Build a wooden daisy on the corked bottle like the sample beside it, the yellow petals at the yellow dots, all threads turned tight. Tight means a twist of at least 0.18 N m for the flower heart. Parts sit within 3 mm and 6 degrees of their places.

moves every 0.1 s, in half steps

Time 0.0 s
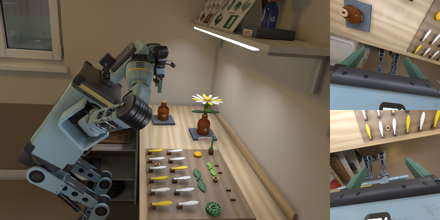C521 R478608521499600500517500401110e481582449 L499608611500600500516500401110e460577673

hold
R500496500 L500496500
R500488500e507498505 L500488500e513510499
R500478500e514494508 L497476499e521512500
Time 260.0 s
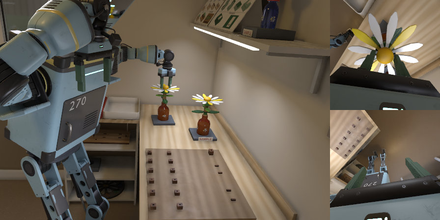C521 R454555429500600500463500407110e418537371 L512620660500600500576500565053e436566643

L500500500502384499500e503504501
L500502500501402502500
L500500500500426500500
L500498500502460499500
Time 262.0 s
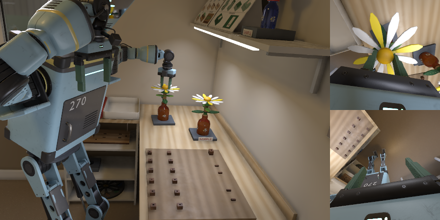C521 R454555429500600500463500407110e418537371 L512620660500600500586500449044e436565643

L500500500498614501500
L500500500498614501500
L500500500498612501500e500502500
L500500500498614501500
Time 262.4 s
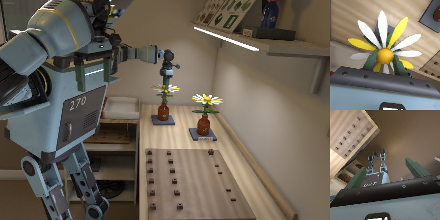C521 R454555429500600500463500407110e418537371 L512620660500600500520500402044e436566643

L500500500498614501500
L500500500498614501500e497502499
L500500500498612501500
L500500500498612501500
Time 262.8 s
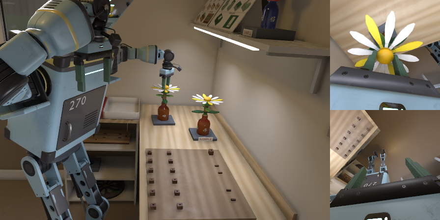C521 R454555429500600500463500407110e418537371 L512620660500600500449500414044e436566643

L500500500498614501500e497500499
L499500498498614501500
L499500498498612501500
L500500500497614502500e502502499
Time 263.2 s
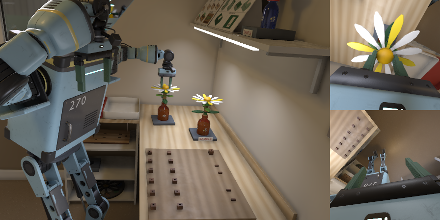C521 R454555429500600500463500407110e418537371 L512620660500600501400501490044e436565643

L500500500497610502500
L500500500498592501500
L497500499498568501500
L497500499498540501500
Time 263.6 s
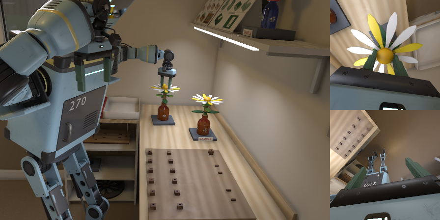C521 R454555429500600500463500407110e418537371 L512620660500600500413500549044e436565643

hold
L500500500
hold
L500500500501500502510
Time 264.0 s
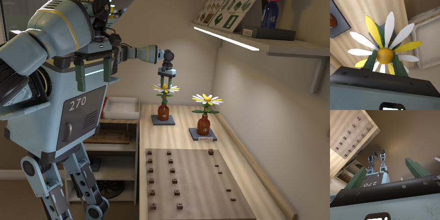C521 R454555429500600500463500407110e418537371 L512620660500600500414500551044e436565643

L500500500500500500508
L500500500500500500500
hold
L500500500500496500500
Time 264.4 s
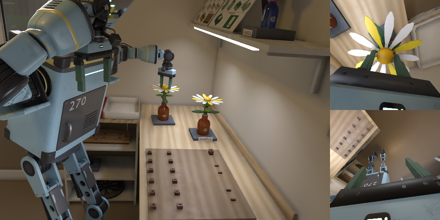C521 R454555429500600500463500407110e418537371 L512620660500600500414500551052e436565643

L500500500500474500500e500506500
L500500500501448502500
L500500500503418501500
L500500500502398499500e496502500
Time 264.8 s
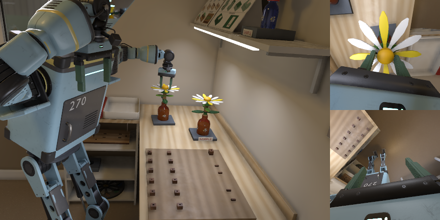C521 R454555429500600500463500407110e418537371 L512620660500600500400500508052e437565643

L500500500502390499500
L500500500502388499500
L500500500503386501500e504504500
L500500500502386499500
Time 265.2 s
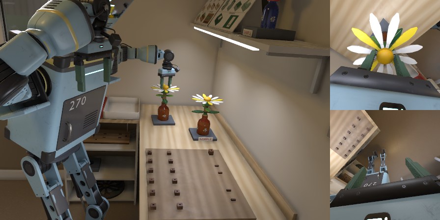C521 R454555429500600500463500407110e418537371 L512620660500600500427500432052e436565643

L500500500502386499500
L500498500500386500500e500500500
L500500500500386500500
L500502500503388501500
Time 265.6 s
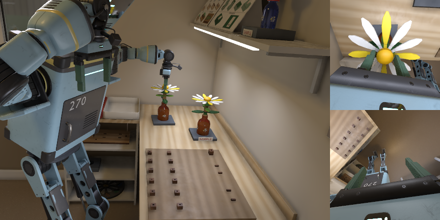C521 R454555429500600500463500407110e418537371 L512620660500600500492500400052e436565643

L500500500503388501500e500502500
L502500499502388499500
L500500500502386499500
L498500501502386499500e500502500
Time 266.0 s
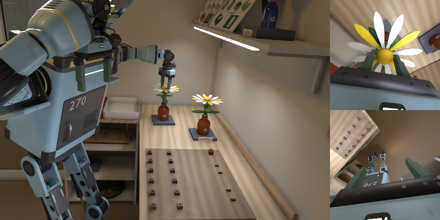C521 R454555429500600500463500407110e418537371 L512620660500600500575500434052e436565643

L500500500502388499500
L500500500500386500500
L500500500500386500500e500504500
L500500500502386499500
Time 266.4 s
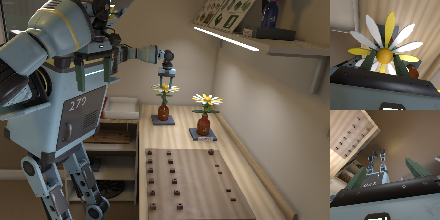C521 R454555429500600500463500407110e418537371 L512620660500600500599500512052e436566643

L500500500503386501500
L500500500503388501500e500502500
L502500499502388499500
L500500500502390499500
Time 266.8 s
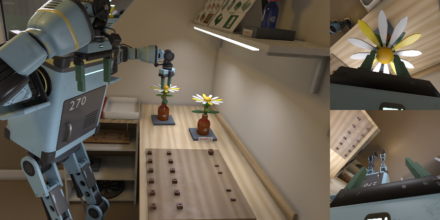C521 R454555429500600500463500407110e418537371 L512620660500600500558500581052e436566643

L498500501502406499500
L500500500500430500500e500504500
L500500500500462500500
L500500500500486500488
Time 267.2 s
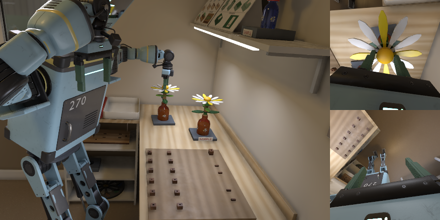C521 R454555429500600500463500407110e418537371 L512620660500600500518500598052e436566643

hold
hold
hold
L500500500500506500500
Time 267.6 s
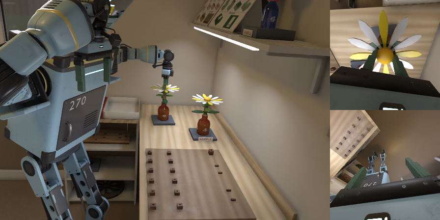C521 R454555429500600500463500407110e418537371 L512620660500600500519500598045e436566643

L500500500500526500500
L500500500500552500500
L500500500498580501500e504502500
L500500500498602501500
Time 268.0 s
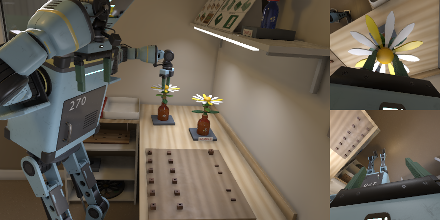C521 R454555429500600500463500407110e418537371 L512620660500600500560500580045e436566643

L500500500498612501500
L500500500498614501500e500502500
L500500500498612501500
L500500500498614501500
